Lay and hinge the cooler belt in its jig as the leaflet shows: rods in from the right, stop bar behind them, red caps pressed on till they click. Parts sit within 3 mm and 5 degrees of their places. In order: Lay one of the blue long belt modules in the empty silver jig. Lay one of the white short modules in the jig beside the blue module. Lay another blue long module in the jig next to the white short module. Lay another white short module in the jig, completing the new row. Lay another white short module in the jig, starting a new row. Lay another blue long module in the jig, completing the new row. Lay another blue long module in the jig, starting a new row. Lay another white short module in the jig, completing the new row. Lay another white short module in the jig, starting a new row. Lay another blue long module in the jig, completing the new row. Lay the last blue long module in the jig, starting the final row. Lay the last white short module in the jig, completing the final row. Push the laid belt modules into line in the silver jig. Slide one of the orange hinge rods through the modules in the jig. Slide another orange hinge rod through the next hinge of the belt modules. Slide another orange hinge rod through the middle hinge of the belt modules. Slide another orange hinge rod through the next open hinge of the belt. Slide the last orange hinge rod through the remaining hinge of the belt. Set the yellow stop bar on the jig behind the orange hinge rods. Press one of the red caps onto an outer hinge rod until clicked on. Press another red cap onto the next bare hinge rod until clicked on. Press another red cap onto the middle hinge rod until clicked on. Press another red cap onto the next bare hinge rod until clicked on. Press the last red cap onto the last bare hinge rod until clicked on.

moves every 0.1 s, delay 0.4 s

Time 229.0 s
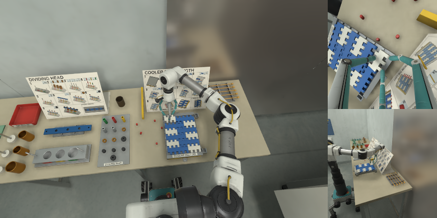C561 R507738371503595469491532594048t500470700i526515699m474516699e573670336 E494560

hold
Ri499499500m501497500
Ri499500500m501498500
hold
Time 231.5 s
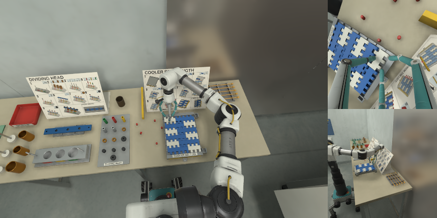C561 R508738370503595469490531595046t500470700i525514700m474513700e575670336 E494560

hold
R499500500m499503500
R499499501
R499497502i502501500
R499494502i502502500
R501489497501500500500i501501500
R503484491502500500500t500499500m499500500
R509484478504500500500t500493500i505503500m494502500
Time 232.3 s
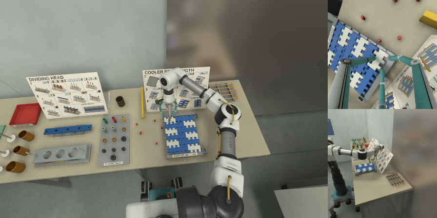C561 R507738370503595469490531595046t500470700i525514699m474515699e574670336 E494560

R515487465505500500500t500488500i510506500m490505500
R521493453506500500500t500488500i510506500m490505500
R524497446507500501500
R522501449507500501500
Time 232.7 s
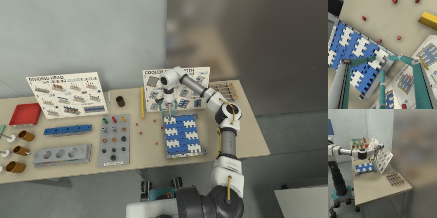C561 R508735369503595470491530595049t500469700i527516699m473516700e578669335 E494560

R517503457505500501500
R510505471503500500500
R505505484
R501504494
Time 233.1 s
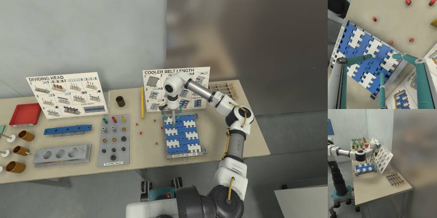C561 R515733355503598478490522597074t500456700i537522699m463521699e594669328 E494560

R500502498
hold
hold
hold
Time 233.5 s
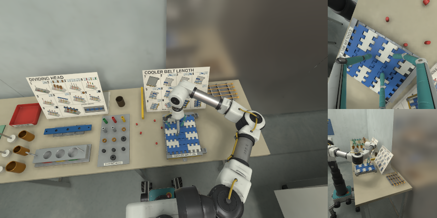C561 R518735346502598482490518598074t500456700i537522699m463521699e598670325 E494560

R499501499
R500504499
R500505499
R500505499
hold
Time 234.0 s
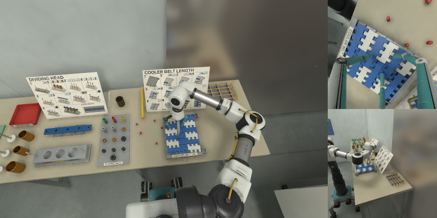C561 R519735346502598482490518598074t500456700i537522699m463521699e598670325 E494560

R499501501
R499501502
Rm500501500
R499500501
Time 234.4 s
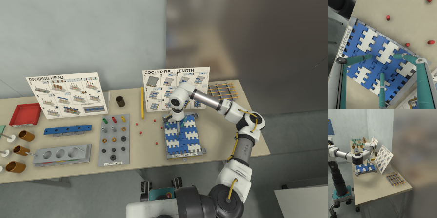C561 R519737346502598482490518598074t500456700i537521699m462521699e599671325 E494560

Ri501502501
R499498499m499502501
R499495498
R500491492i501502500m500501500
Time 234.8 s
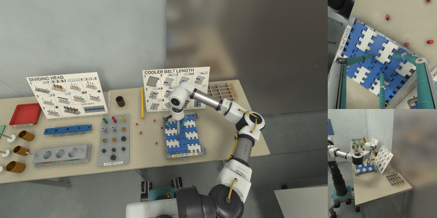C561 R519737347502598482490518598073t500456700i537521699m463521699e598671325 E494560

R501488484
R502490472i500500499
R503494462
R503498456
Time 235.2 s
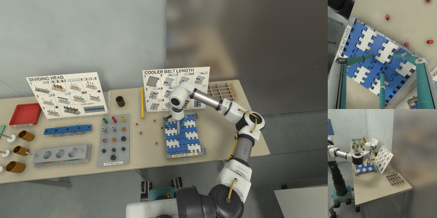C561 R519736346502598482490518598076t500456700i538522700m462522700e599670325 E494560

R503500456i500499500
R502502465
R501504477
R500504488
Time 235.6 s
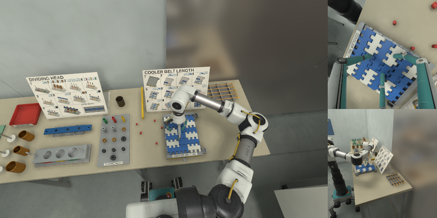C561 R520734336502598482490518598075t500456700i538522699m462522700e602670323 E494560

hold
R499501497
hold
hold
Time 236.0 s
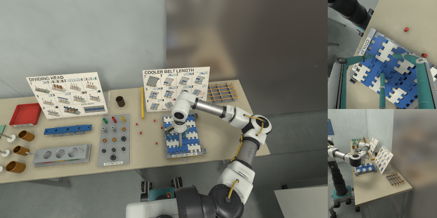C561 R521735327502598482490518598075t500456700i538522699m462522700e605671321 E494560

hold
R500499502t500497500i502502500m497501500
R501498505501500500500t500492500i507504500m492504500
R502497508502500500500t500487500i512507500m488506500
R503497510t500489500m490506500
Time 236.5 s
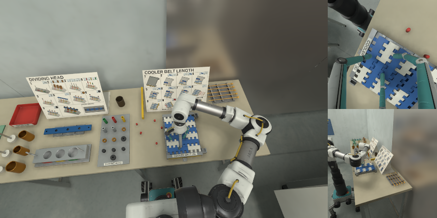C561 R521736327502598482490518598075t500456700i538522699m462522700e605672321 E494560

R503497511502500500500
R503497512502500501500
R503497511503500501500
R502498510
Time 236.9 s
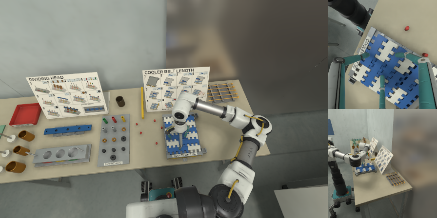C561 R521735329502599483490517598099t500444700i548528699m452528700e605671320 E494560

R501500507
R500502505
R499504502
R499505500
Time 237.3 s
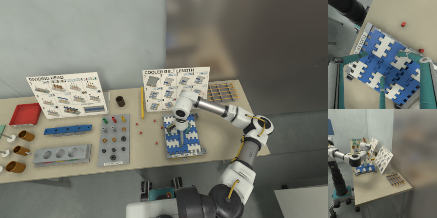C561 R523735333501599486490515598103t500442700i550529699m450529700e606671320 E494560

R499504499
R499503499
hold
R499501500
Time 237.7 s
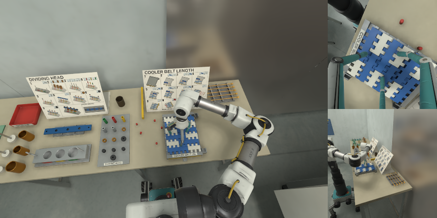C561 R523736335501599486490514598103t500442700i550529699m450529700e606671320 E494560

hold
R499501501500500500500i501501500m499501500
hold
Ri501502501
hold
Rm499503501
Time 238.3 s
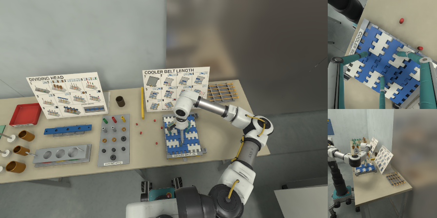C560 R523737336501599486490514599102t500442700i550528699m450528699e606671320 E494560

hold
Ri502503500
Ri502503500
Ri502503500
Ri502503500
R499501500m498503500
R499501501
Ri501503500
R499501501
Rm499503500
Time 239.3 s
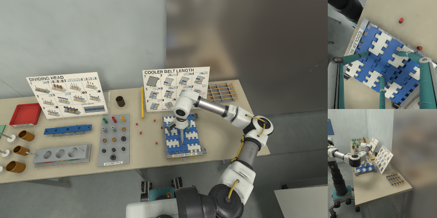C560 R523737336501599487490513599104t500442700i551529700m450529700e606671320 E494560

hold
hold
R499500499
R499499499i500501501
R499496499m500502500e503495499
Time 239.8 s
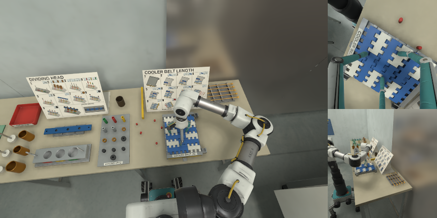C560 R523737336501599487490513599105t500442700i551530699m448530699e606671320 E494560

R500493498i500501500
R501490492i500500499m501499500
R504488483t500495500i503501500m497500500
R507489468t500490500i508503500m492503500
R511492455t500486500i511505500m489505500
R514495444
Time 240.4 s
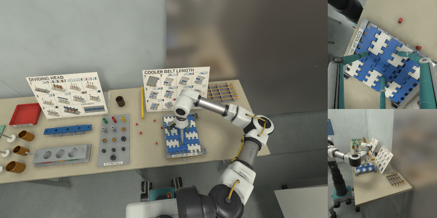C561 R523735336501599486490514599106t500442700i551531700m449531700e606669320 E494560

R516498438499500500500
R515500438
R514502442
R511505453
